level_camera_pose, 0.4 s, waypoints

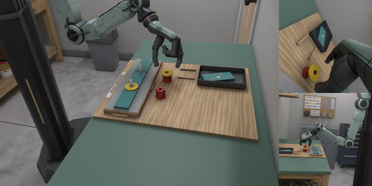R 77 464 860, -11 88 -45, 96 -2 -28, 43, tips 20 14 149, 19 99 150, 8 52 89, -14 48 80. Camera 555, -4 57 82, 100 7 0
R519616465489588455596498472043t500500500i500500500m500500500r500500500

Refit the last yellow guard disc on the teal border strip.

R519625465489588455596498473043t499501500i501500500m500500499r500500499
